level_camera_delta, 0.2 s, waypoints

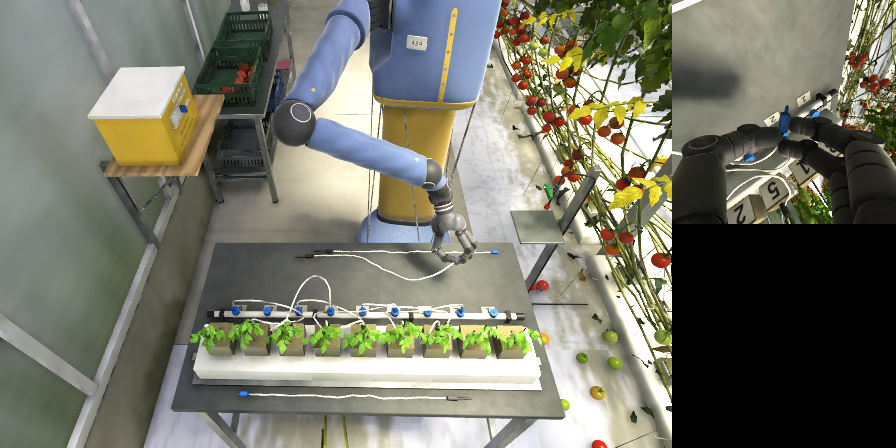R 359 1153 792, 27 77 -58, 79 -52 -32, 1, tips 0 -15 159, 15 14 160, -15 4 160. Base. Camera 2056, -3 77 64, 100 4 0

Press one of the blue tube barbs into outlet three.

R485495488486489504499t500506497i500493497m500496498 B500500500
